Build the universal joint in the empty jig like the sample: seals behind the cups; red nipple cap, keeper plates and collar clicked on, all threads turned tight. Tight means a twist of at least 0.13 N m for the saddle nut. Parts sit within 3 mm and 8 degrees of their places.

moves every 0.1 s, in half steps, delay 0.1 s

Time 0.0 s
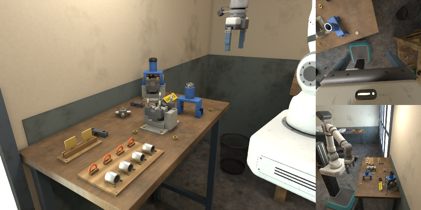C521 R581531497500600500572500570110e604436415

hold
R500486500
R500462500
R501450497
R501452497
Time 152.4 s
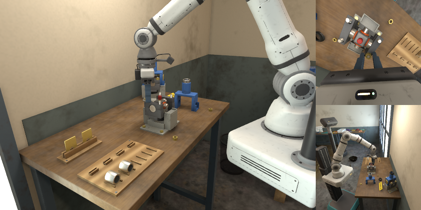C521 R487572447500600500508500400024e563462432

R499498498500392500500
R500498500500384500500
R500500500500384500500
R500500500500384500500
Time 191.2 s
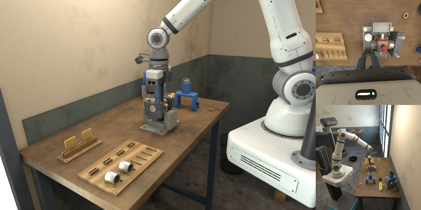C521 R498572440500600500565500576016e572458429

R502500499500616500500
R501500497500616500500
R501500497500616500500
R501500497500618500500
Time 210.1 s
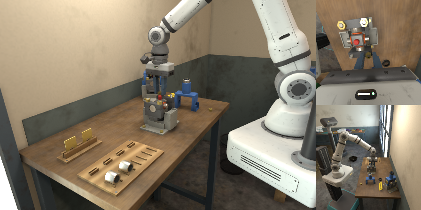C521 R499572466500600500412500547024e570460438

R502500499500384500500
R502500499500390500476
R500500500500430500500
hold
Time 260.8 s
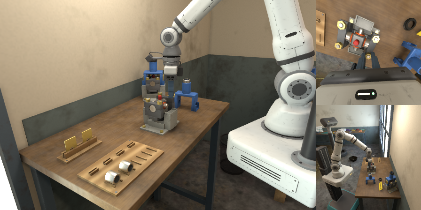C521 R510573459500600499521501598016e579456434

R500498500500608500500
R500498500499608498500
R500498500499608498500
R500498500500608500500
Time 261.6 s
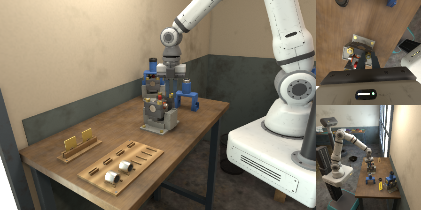C521 R510573459500600499594500465016e579456434

R499498498500608500500
R499498498499608498500
R499498498499608498500
R500500500500608500500
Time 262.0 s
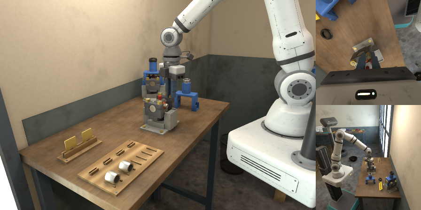C521 R510573459500600499548499412016e579456434

R500498500500584500500
R500498500500540500500
R500498500500510500500
hold
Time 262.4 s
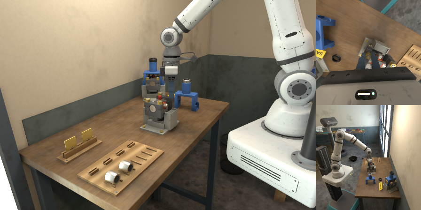C521 R510573459500600499492499400016e579456434

hold
R500498500500500500510
R500498500500500500508
hold
R500500500
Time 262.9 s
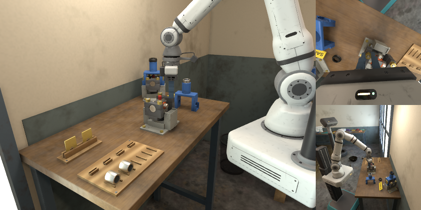C521 R510573459500600499492499400024e579456434

R500500500500480500500
R500500500500442500500
R500500500500416500500
R500500500500408500500
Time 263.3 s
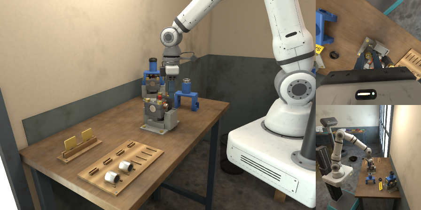C521 R510573459500600499511499401024e579456434

R500500500500406500500
R502500499500406500500
R502500499500428500476
R500500500500466500500
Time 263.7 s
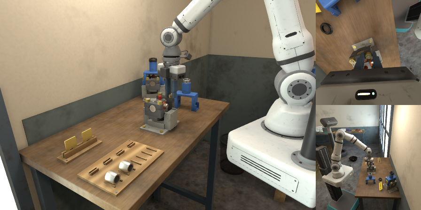C521 R510573459500600499577500436024e579456434

hold
hold
R500500500500522500500
R500500500500560500500
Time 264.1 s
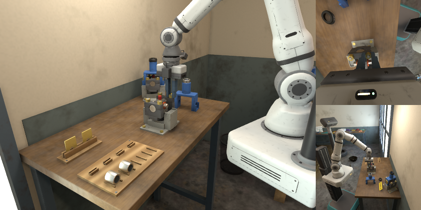C521 R510573459500600499581500441016e579456434

R500500500500574500500
R500500500500560500500
R500500500500544500500
R500500500500538500500
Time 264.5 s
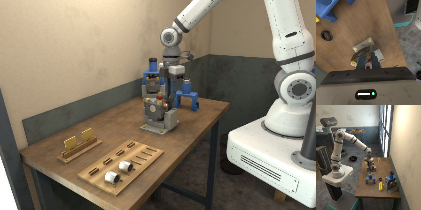C521 R510573459500600499550500413016e579456434

R500500500500536500500
R500500500500536500500
R500500500500530500500
hold
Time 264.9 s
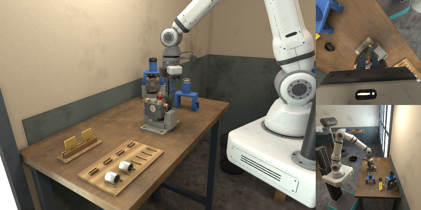C521 R510573459500600499525500403016e579456434

hold
hold
hold
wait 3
R500502500500512500500
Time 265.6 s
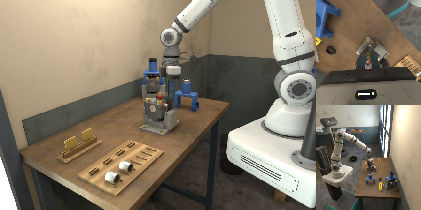C521 R510573459500600499519500402016e579456434

R500502500500522500500
R500502500500518500500
hold
hold
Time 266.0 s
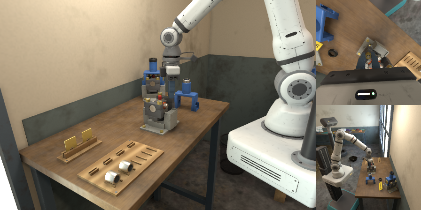C521 R510573459500600500510500401016e579456434

R500502500500504500511
hold
hold
hold
hold
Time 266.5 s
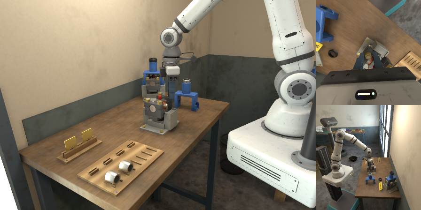C521 R510573459500600500509500400027e579456434

hold
R500472500
R502448503500496500540
R510446517500470500540
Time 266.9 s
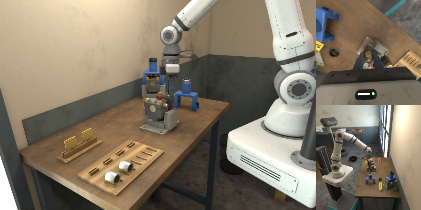C521 R510569459500600500509500400027e580455434

R517460534499438498540
R521476548499416498538
R525486555500404500500
R527490558500398500500
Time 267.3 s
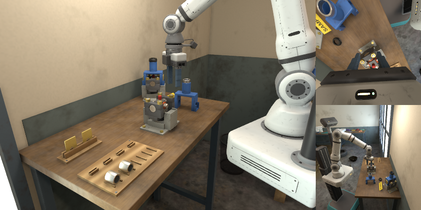C521 R514561468500600499562499422059e586454434

R527492558500398500500
R527494558500398500500
R528492558502396499500
R528492558502396499500
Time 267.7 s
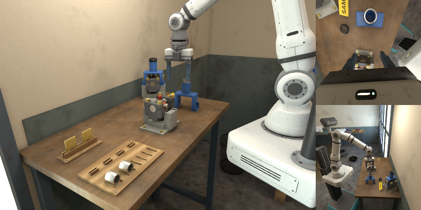C521 R520560479500600499597500477070e587454437

R526492557500398500500
R526492557500398500500
R526492557500398500500
R525494555502400499500
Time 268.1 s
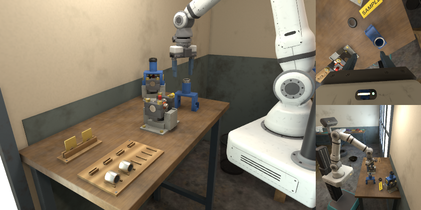C521 R525558492500600499586500551070e588454440

R522498550502408499500
R514514533500438500500
R509528516500470500500
R504522507
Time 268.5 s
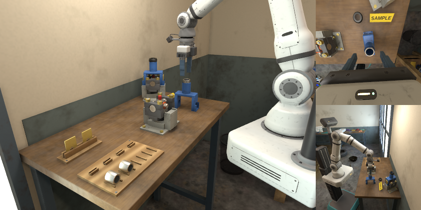C521 R529561501500600500545500589070e587455445

R501508502
hold
hold
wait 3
R502518499
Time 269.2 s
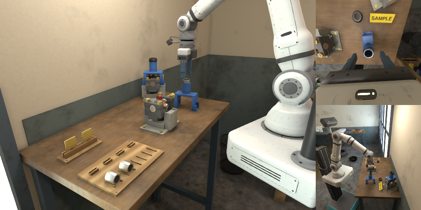C521 R529562501500600500544500590070e587455445

R503538498
R502548499
R502550499
R500550500
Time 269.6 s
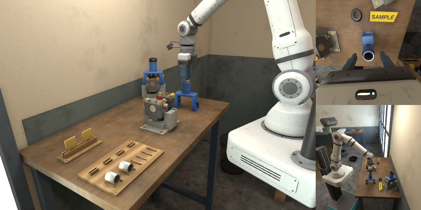C521 R530570501500600500544500590070e584457449

R500550500
R500550500
R500548500
R500538500
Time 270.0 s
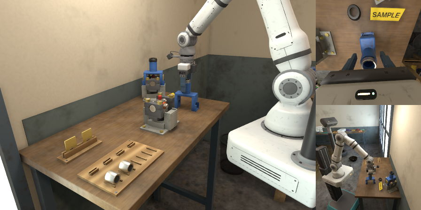C521 R530581501500600500544500590070e579460453

R500526500
R500512500
hold
R500500500
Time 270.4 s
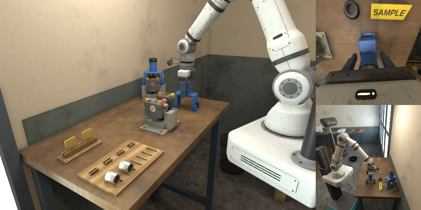C521 R530586501500600500544500590070e577461455

R500500500500500500460
R500500500500500500460
R500498500500500500460
R500498500500500500460
R500500500500500500460
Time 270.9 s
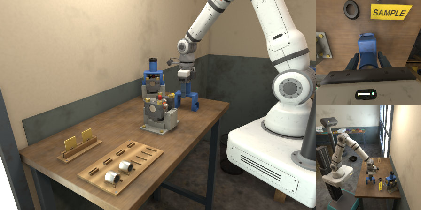C521 R530586501500600500544500590053e577461455

R500500500500500500490
R500500500500500500490
R500500500500500500490
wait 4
R500478500
R500452500
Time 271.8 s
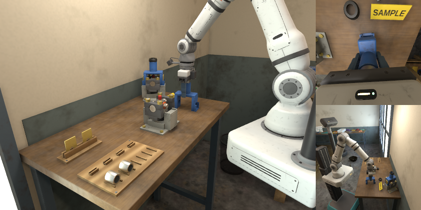C521 R530586501500600500544500590048e578461455

R500414500
R501382497
R500370496
R494374490
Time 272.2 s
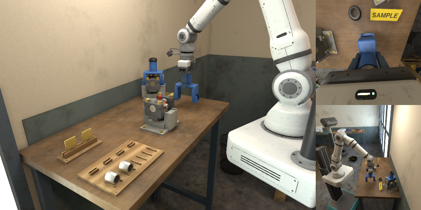C521 R530568501500600499544500590048e586456446

R478390466501502502500
R461410440501504502500
R445444416500506500500
R438474404500506500500
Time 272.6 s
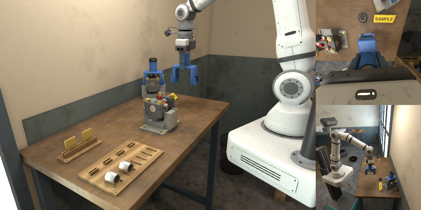C521 R525550494500600500546500589048e591453439

R434488402500506500500
R435490399500506500500
R435490399498506501500
R437492402498506501500
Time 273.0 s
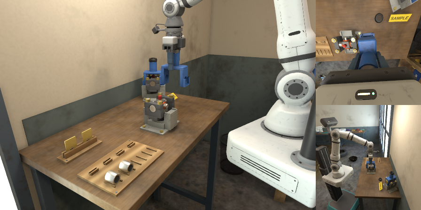C521 R512547473501600500550500587048e588453434

R444506415500506500500
R454524432
R474536459
R491536484
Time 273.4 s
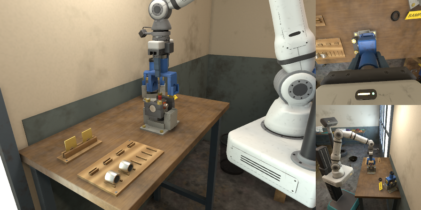C521 R499552454501600500553500585048e580455431

R501516497
R503498501
hold
hold
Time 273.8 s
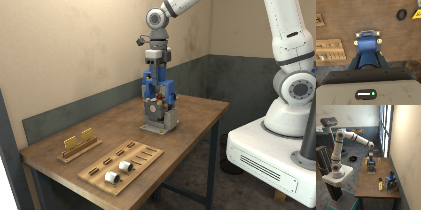C521 R498557453501600500553500585048e578456432

R500490500
hold
hold
hold
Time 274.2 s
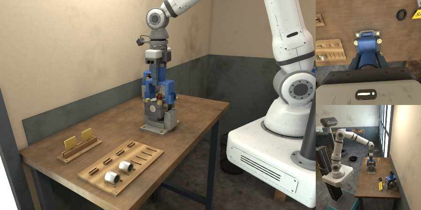C521 R498557453501600500553500585048e578456432

hold
hold
R503488498
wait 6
R500492500
R500496500
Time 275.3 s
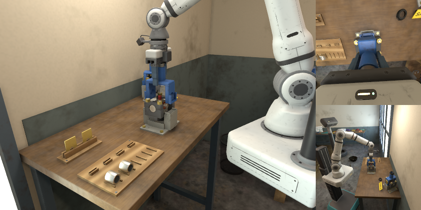C521 R498557453501600500553500585048e578456431

R498500501
R500500500
R500500500
R502500499
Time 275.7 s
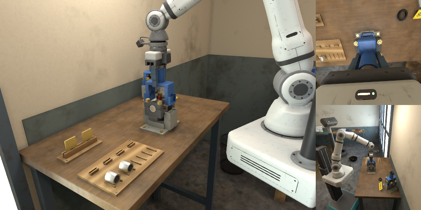C521 R498559453501600500553500585048e577456432

R502500499
R502500499
R502500499
R502500499
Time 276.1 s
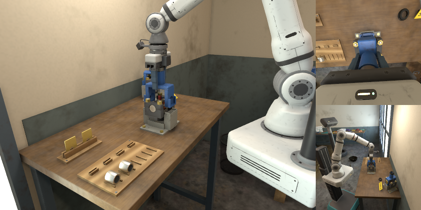C521 R498561453501600500553500585048e576456432

R502500499
R502500499
R502500499
R502500499
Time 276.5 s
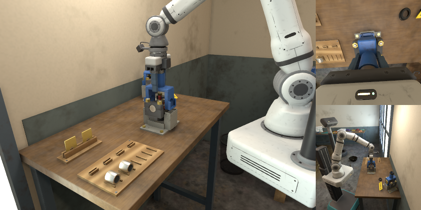C521 R498564453501600500553500585048e575457432

R502500499
R502500499
R502500499
R502490499
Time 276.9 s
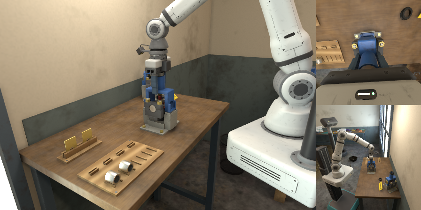C521 R498566453500600500553500585048e574457433

hold
hold
hold
hold
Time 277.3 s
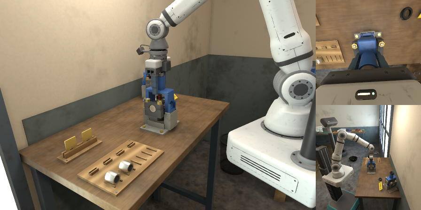C521 R498566453501600500553500585048e574457433

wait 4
R501488502
R501486502
R502486499
hold
R503488498
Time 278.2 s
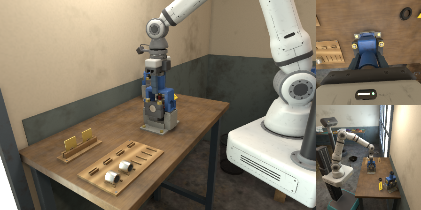C521 R498565453501600500553500585048e574457433

hold
R503492501
R502496499
R502500499
R502500499
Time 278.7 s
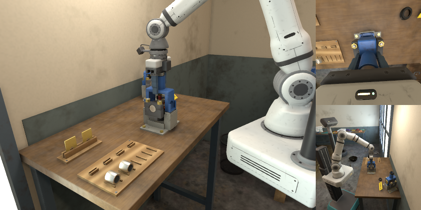C521 R498566453501600500553500585048e574457433

R502500499
R502500499
R502498499
R502490499
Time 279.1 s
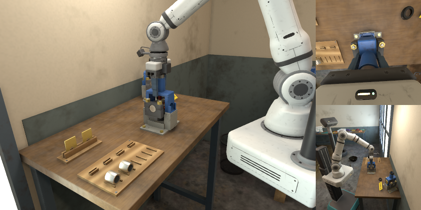C521 R498568453501600500553500585048e573458433

hold
hold
hold
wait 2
R500498500500500500514
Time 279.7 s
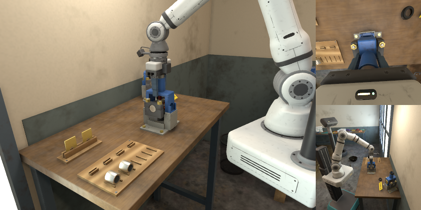C521 R498568453501600500553500585048e573458433

hold
hold
hold
R503502501
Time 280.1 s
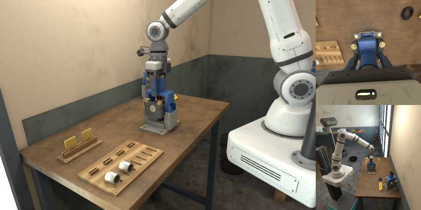C521 R498567453500600500553500585062e573458433

hold
hold
hold
R502476499
R502450499
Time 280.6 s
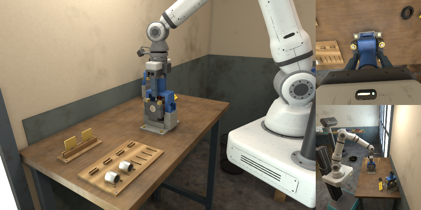C521 R498568453501600500553500585062e573458433

R500434500
R500432500
R500430500
R501430497500498500482
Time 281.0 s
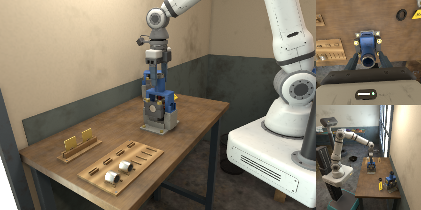C521 R498553453501600500553500585062e580455431

R495440487500484500500
R488454470501464502500
R477480448502436503500
R471502429500414504500
